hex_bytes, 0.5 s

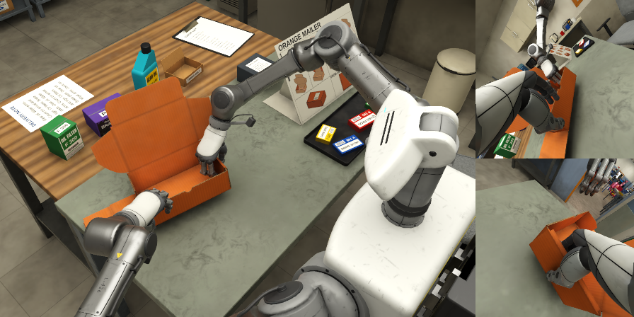R -72 1018 911, 8 99 9, -59 12 -80, 14, tips 16 34 134, 26 66 135, 6 62 134, -11 45 64. L -209 933 668, 1 93 38, -46 34 -82, 40, tips 14 -23 134, 25 -79 136, 7 -79 135, -11 -79 131. Base. Camera 1087, 0 73 69, 100 1 0

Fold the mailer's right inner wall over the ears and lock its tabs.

7FF8198DF7C67F27F5DE68067F480980E80F80480180580C80B7F68378027FC8008008008009D7800800800800800800800800800800800800800800800
